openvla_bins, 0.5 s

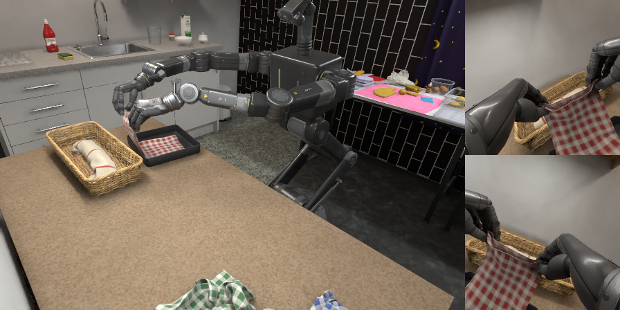R -419 -166 1141, -16 99 -5, -67 -15 -73, 0, tips 14 37 125, 21 51 126, 4 49 126, -12 47 121, -27 49 109. L -340 -109 1046, -58 67 47, 74 20 64, 0, tips 15 -41 125, 22 -54 126, 4 -51 127, -12 -47 122, -28 -49 109. Base. Camera 603, 4 -87 -50

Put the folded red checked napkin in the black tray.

154 132 151 129 129 127 1 128 128 128 128 128 128 128 128 128 128 128 128 128 128 128 155 132 151 129 128 126 1 128 128 128 128 128 128 128 128 128 128 128 128 128 128 128 128 128 128
